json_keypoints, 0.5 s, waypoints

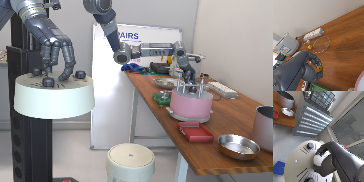R 408 -267 306, 0 0 -100, 99 15 0, 32, tips 14 23 124, 24 69 125, 6 71 125, -10 43 56, -22 42 51. L 377 670 111, 0 0 -100, -14 -99 0, 15, tips 14 -32 124, 23 -63 125, 6 -62 125, -10 -42 56, -22 -42 51. Base. Camera 927 -674 460, -53 80 -28, 81 58 9
{"right": {"points": [408.5, -267.3, 426.2, 382.6, -271.1, 306.2, 433.9, -263.6, 306.1], "thumb": [14.4, 23.3, 124.2], "index": [23.8, 69.4, 125.1], "middle": [5.9, 70.9, 125.2], "ring": [-10.0, 43.0, 55.7], "little": [-21.8, 41.6, 50.9]}, "left": {"points": [377.0, 669.7, 230.9, 374.4, 652.3, 110.9, 379.4, 687.0, 110.9], "thumb": [14.5, -32.2, 123.8], "index": [23.4, -62.5, 124.8], "middle": [6.4, -61.9, 124.8], "ring": [-10.5, -42.3, 56.3], "little": [-22.0, -41.5, 51.2]}, "base": [0.0, 0.0, 0.000]}

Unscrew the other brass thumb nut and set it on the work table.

{"right": {"points": [408.4, -267.4, 426.6, 390.0, -270.1, 306.6, 426.2, -264.7, 306.5], "thumb": [17.0, 50.5, 116.0], "index": [21.8, 55.6, 121.2], "middle": [6.1, 57.6, 120.5], "ring": [-10.4, 42.6, 55.7], "little": [-21.1, 40.7, 51.6]}, "left": {"points": [371.8, 675.9, 143.4, 370.4, 665.8, 23.4, 372.7, 685.8, 23.4], "thumb": [16.0, -43.7, 120.5], "index": [22.5, -56.4, 122.9], "middle": [6.2, -57.6, 123.1], "ring": [-10.7, -42.5, 56.2], "little": [-21.4, -41.1, 51.4]}}
